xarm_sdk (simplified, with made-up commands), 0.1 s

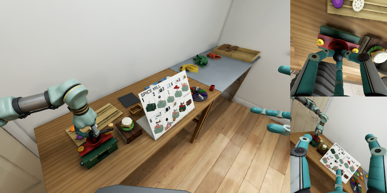R 362 -291 462, 44 90 -7, 90 -43 9, 142, tips 0 -82 147, 71 41 147, -71 41 147. L 428 278 175, 0 0 -100, 100 2 0, 18, tips 0 16 145, 15 -11 146, -15 -6 146. Base. Camera 112 5 670, 77 6 -63, 7 -100 0
right.set_servo_cartesian([361.8, -290.8, 462.0, 126.6, -83.3, 117.5])
right.set_gripper_position(850)
right.move_thumb(0.0, -81.8, 146.7)
right.move_index(70.7, 40.8, 146.7)
right.move_middle(-70.7, 40.8, 146.7)
left.set_servo_cartesian([428.1, 277.7, 175.3, -180.0, -0.2, 90.9])
left.set_gripper_position(107)
left.move_thumb(0.0, 15.8, 145.4)
left.move_index(15.3, -10.5, 145.6)
left.move_middle(-15.2, -6.3, 145.5)
base.move(0.0, 0.0, 0.0)

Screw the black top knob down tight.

right.set_servo_cartesian([361.5, -290.5, 462.2, 126.2, -83.1, 117.9])
right.move_middle(-70.7, 40.8, 146.8)
left.set_servo_cartesian([427.6, 279.3, 177.3, -179.9, -0.2, 66.9])
left.set_gripper_position(131)
left.move_thumb(0.0, -11.5, 128.2)
left.move_index(-17.2, 13.7, 116.6)
left.move_middle(21.4, 8.2, 115.7)
base.move(0.1, 0.2, 0.0)
